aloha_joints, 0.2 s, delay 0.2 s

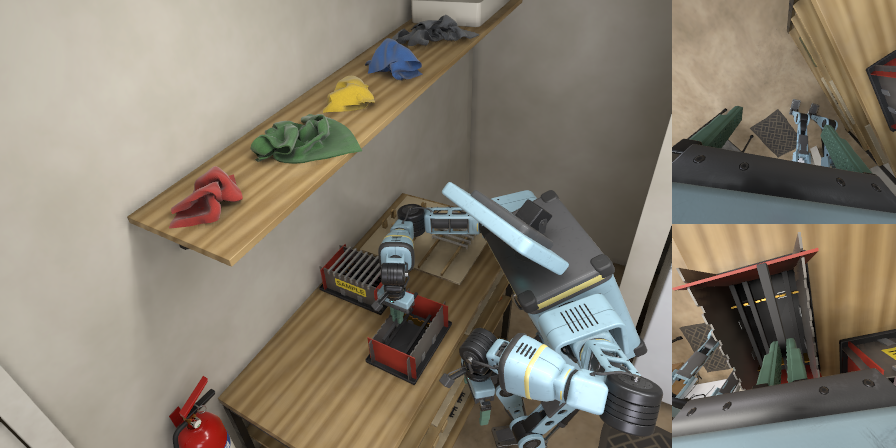R joints 111 27 -82 100 -92 96 23, 489 -95 960, 0 0 -100, 76 -65 0, 9. L joints 8 122 32 127 121 -81 48, 365 318 1085, 0 0 -100, 0 -100 0, 110. Torso joints 420. Base. Camera 643 1025 2275, 0 -79 -62, -98 11 -14
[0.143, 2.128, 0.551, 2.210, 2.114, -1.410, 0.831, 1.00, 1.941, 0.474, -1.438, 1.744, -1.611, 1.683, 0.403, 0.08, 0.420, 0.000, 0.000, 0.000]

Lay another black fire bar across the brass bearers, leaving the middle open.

[0.143, 2.128, 0.551, 2.211, 2.114, -1.410, 0.831, 1.00, 1.915, 0.480, -1.451, 1.751, -1.626, 1.668, 0.411, 0.00, 0.420, 0.000, 0.000, 0.000]
